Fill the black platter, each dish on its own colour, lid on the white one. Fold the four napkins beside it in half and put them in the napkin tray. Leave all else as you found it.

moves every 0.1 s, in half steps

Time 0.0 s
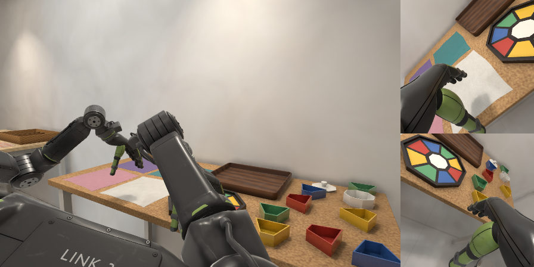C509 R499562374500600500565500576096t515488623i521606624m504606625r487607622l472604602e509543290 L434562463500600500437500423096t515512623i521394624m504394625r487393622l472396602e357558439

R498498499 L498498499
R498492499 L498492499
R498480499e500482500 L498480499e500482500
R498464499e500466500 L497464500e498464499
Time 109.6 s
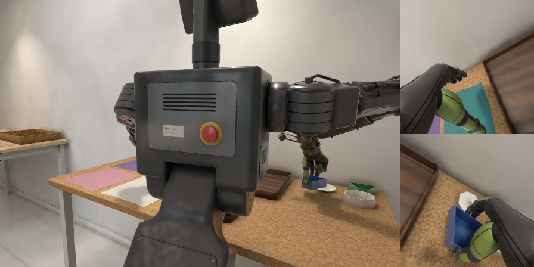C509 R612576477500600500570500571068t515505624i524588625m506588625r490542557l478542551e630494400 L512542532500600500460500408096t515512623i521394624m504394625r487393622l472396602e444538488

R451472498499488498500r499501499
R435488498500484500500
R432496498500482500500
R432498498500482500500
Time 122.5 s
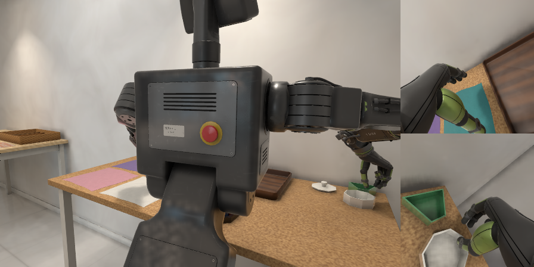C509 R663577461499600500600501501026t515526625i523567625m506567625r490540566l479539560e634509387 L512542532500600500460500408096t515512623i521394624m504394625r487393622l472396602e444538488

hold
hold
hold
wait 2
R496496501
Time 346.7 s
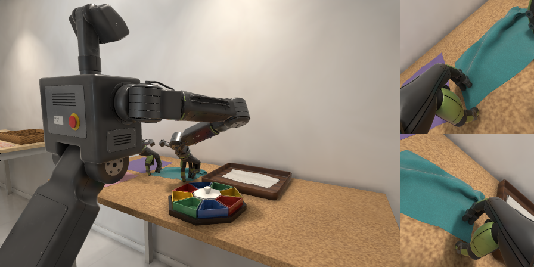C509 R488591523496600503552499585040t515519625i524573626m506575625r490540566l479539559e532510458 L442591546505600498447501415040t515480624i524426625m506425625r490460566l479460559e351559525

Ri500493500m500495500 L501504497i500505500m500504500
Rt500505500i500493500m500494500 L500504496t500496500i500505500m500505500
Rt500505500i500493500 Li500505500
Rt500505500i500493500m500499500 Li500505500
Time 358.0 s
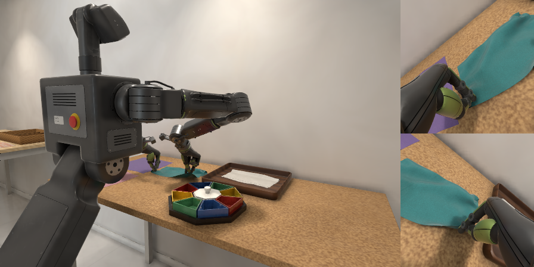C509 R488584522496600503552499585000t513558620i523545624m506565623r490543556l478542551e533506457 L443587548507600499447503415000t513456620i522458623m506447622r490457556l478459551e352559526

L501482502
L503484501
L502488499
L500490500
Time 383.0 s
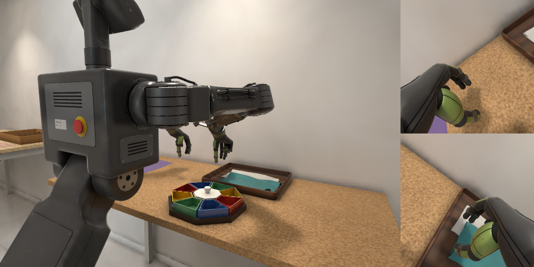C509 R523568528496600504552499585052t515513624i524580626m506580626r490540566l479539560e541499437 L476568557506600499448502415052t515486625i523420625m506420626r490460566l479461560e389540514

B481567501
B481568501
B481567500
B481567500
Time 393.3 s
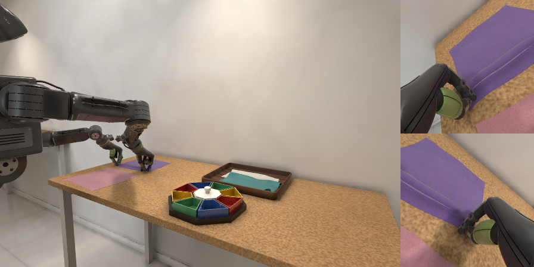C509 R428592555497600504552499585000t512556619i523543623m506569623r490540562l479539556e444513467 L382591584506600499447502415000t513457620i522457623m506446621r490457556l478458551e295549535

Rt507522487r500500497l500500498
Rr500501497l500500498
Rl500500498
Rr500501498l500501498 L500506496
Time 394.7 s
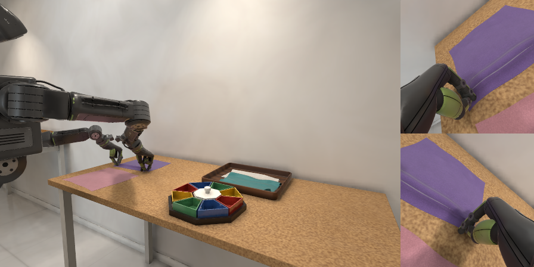C509 R428592555497600504552498585000t512556619i523543623m505569623r490543556l478542551e444513467 L382591584506600499447502415000t513457620i523457623m506446621r490457556l478458551e295549535

R501488497 L501490497500500500500
R501480497 L501482497
R500474496 L500476500t506478489
R500474496502500499500 L500476500m500509496
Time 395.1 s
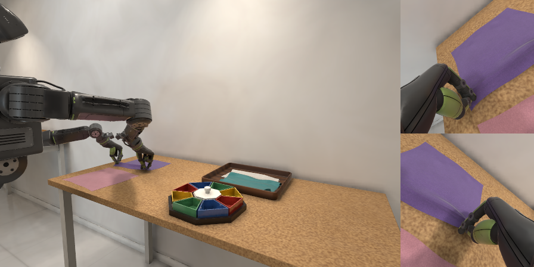C509 R428588555496600505553498585000t512556619i523543623m505569623r490543556l478542551e445511467 L382588584506600499447502415000t513456620i523457623m506446622r490457556l478458551e295548536

R501476497 L500476500
R499480498 L500478500502500499500
R499482498 L500482500
R499488498 L499488498
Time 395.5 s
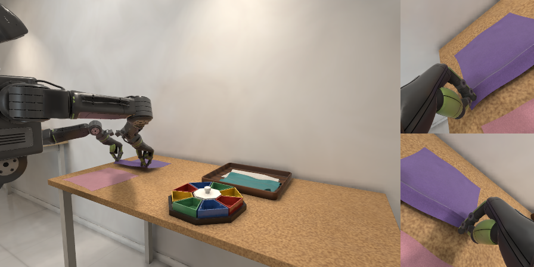C509 R428585555497600505553497585000t512556619i523543623m505569623r490543556l478542551e446509466 L382584584506600499447503415000t513456620i523457623m506446622r490457556l478458551e295547537

R499492498
hold
hold
hold
R500486500503502501500 L503486501
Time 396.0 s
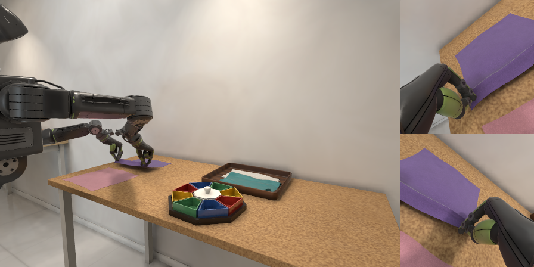C509 R428584555496600505553498585000t512556619i523543623m505569623r490543556l478542551e446508466 L382584584506600499447503415000t513456620i523457623m506446622r490457556l478458551e295547537

R501472502504502500500 L504472502501500497500
R504458502503500498500 L506458506502500496500
R505450504503498498500 L505450509505500497500
R504442507505500497500 L505442509505500497500
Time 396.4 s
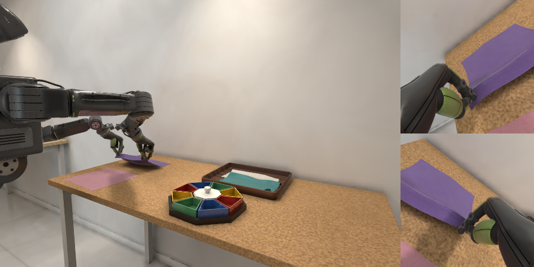C509 R429575556498600508553494585000t512556619i523543623m505569624r490543556l478542551e447504465 L384575586508600502447506415000t513456620i523457623m506446622r490457556l478458551e296544538

R504440507505500497500 L505440509503500498500
R504438507505500497500 L506436510504500495500
R504436507505500497500 L508436509504500495500
R502436503505500497500 L507436508505500497500
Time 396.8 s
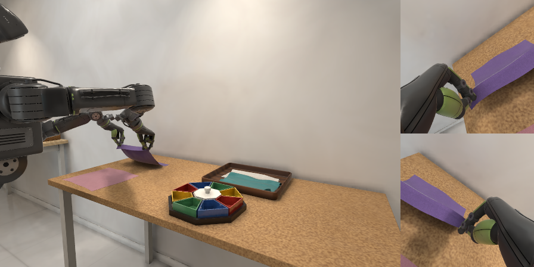C509 R430564558500599512553490584000t512556619i523543623m505569624r490543556l478542551e448498464 L385563588511599504448509415000t513456620i523457623m506446622r490457556l478458551e297540541

R502436503505500497500 L505438504505500497500e509470515
R503438501505500497500 L502438503505500497500
R502438499505500497500 L500436504505500497500
R499436498505500497500 L500434500505500497500
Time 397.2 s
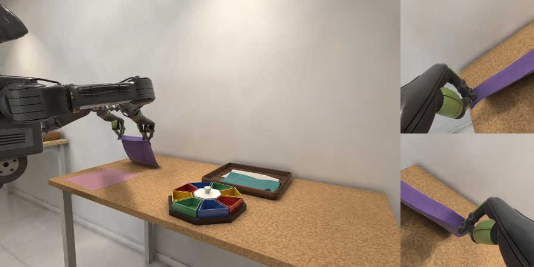C509 R431549559502599516553485584000t512556619i523543623m505569624r490543556l478542551e448492462 L386549590513599508448514416000t513456620i523457623m506446622r490457556l478458551e299534544

R498436497505500497500 L501436497503500498500
R498438497505500497500 L500436496505500497500
R497438495505500497500 L498436497505500497500
R496438493503500498500 L496438493505500497500
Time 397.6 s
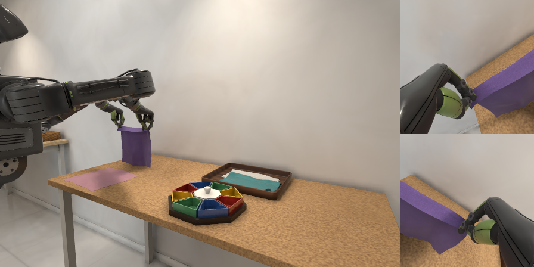C509 R430536559504598520552481583000t512556619i523543623m505569624r490543556l478542551e449486460 L386535590515598511448518416000t513456620i523457623m506446622r490457556l478458551e300529546

R495438489503500498500 L494436490505500497500
R491440482505500497500 L490440483505500497500
R484444474 L485442476
R479452466503500498500 L479452466503500498500
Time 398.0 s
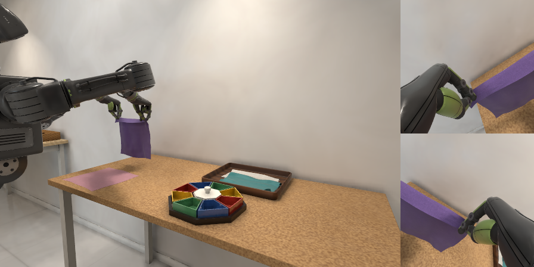C509 R428524555506597522552478583000t512556619i523543623m505569624r490543556l478542551e449480457 L384523586518597514449522417000t513456620i523457623m506446622r490457556l478458551e300525547

R475458459e504470476 L473458460
R473468451501500497500 L469470453
R469476449 L469474449
R469482449502500499500 L469480449500500500500e480496503
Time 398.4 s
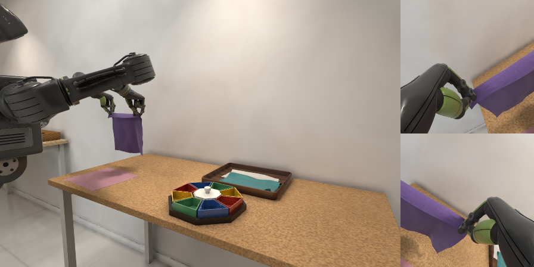C509 R422518545507597524552476582000t512556619i523543623m505569624r490543556l478542551e450474451 L377517576518597516449523417000t513456620i523457623m506446622r490457556l478458551e297523548

R470480450 L470480450e480494503
R474482453 L472482454502500499500
R477484458 L475484459
R480490468 L480488468
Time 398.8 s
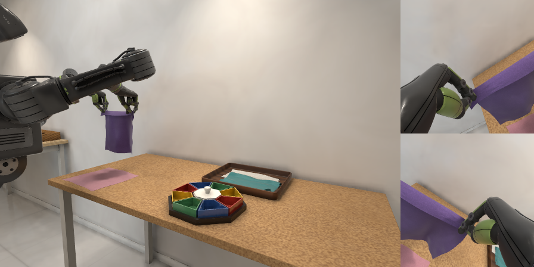C509 R417514536507597525551475582000t512556619i523543623m505569624r490543556l478542551e451472447 L372514567519597517449525417000t513456620i523457623m506446622r490457556l478458551e293523548

R487490478 L485490476
R493494488 L492494486
hold
hold
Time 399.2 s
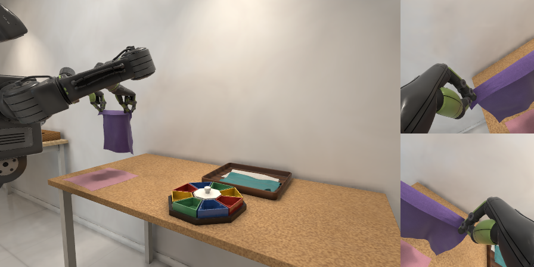C509 R415514534507597524552476582000t512556619i523543623m505569624r490543556l478542551e451471446 L371513565519597517449524417000t513456620i523457623m506446622r490457556l478458551e293522548

hold
R498498497
hold
hold
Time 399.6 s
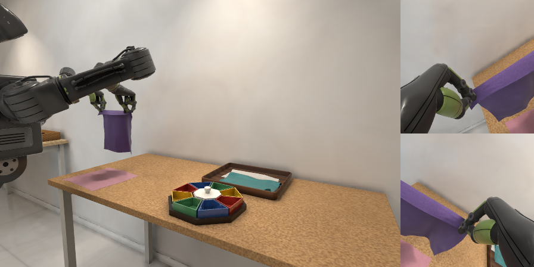C509 R415514534507597524551476582000t512556619i523543623m505569624r490543556l478542551e452471446 L371513565519597516449524417000t513456620i523457623m506446622r490457556l478458551e293522548

hold
hold
hold
hold
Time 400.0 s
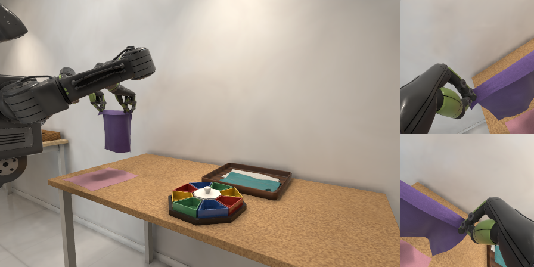C509 R415514534507597524551476582000t512556619i523543623m505569624r490543556l478542551e451471446 L371513565519597516449524417000t513456620i523457623m506446622r490457556l478458551e293522548

hold
hold
hold
hold
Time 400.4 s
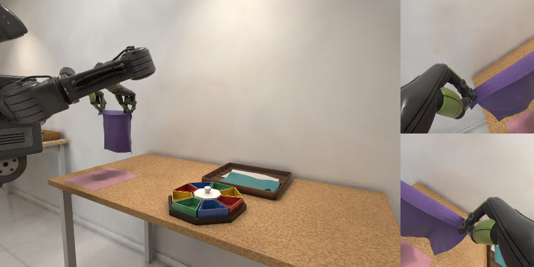C509 R415514534507597524551476582000t512556619i523543623m505569624r490543556l478542551e451471446 L371513565519597516449524417000t513456620i523457623m506446622r490457556l478458551e293522548

hold
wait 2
B501497500
B503491500
B504484500
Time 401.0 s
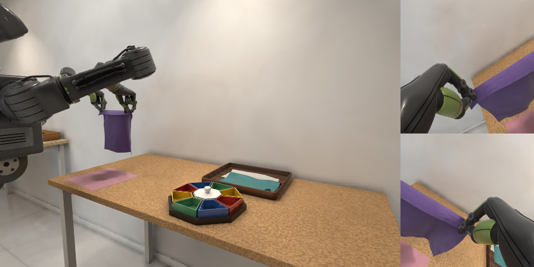C509 R416513534508597524551476582000t512556619i523543623m505569624r490543556l478542551e453471446 L372513565519597516449524417000t513456620i523457623m506446622r490457556l478458551e294522548

B506477500
B508471500
B510465500
B511460499
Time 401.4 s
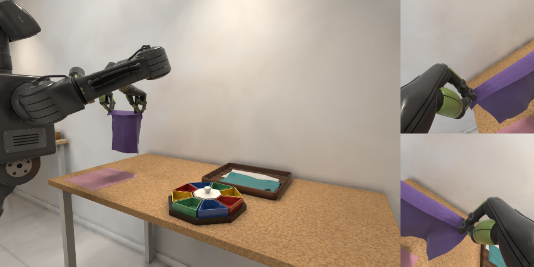C509 R428514530507597524552476582000t512556619i523543623m505569624r490543556l478542551e465471442 L384513561519597516449524417000t513456620i523457623m506446622r490457556l478458551e306522544

B512455499
B514450500
B515446500
B516442499
